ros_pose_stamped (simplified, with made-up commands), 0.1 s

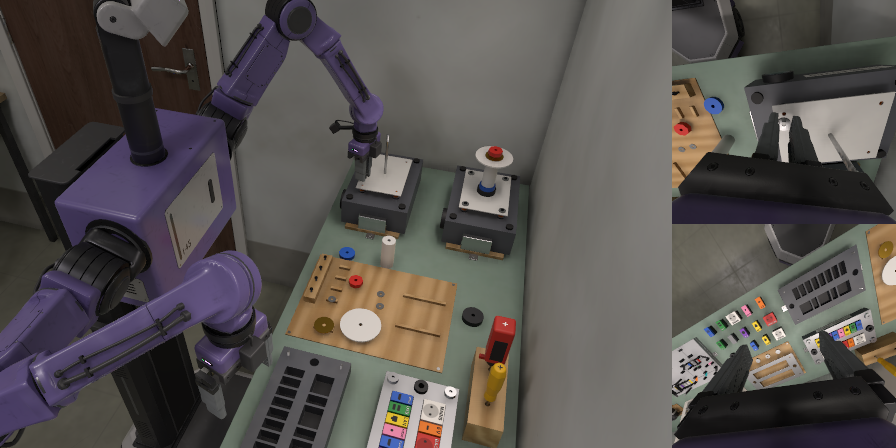R 369 -330 374, 0 0 -100, 29 96 0, 94. L 346 516 149, 0 0 -100, 29 96 0, 18. Base. Camera 628 -732 1092, -21 72 -66, 96 29 1
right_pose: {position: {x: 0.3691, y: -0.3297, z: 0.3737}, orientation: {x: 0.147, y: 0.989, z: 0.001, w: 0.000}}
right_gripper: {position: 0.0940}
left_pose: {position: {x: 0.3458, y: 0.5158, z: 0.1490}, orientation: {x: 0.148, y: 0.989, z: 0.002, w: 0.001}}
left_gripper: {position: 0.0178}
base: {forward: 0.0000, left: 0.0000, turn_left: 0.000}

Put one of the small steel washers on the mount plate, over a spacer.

right_pose: {position: {x: 0.3692, y: -0.3301, z: 0.3735}, orientation: {x: 0.147, y: 0.989, z: 0.001, w: 0.000}}
left_pose: {position: {x: 0.3459, y: 0.5158, z: 0.1419}, orientation: {x: 0.148, y: 0.989, z: 0.002, w: 0.001}}
left_gripper: {position: 0.0000}
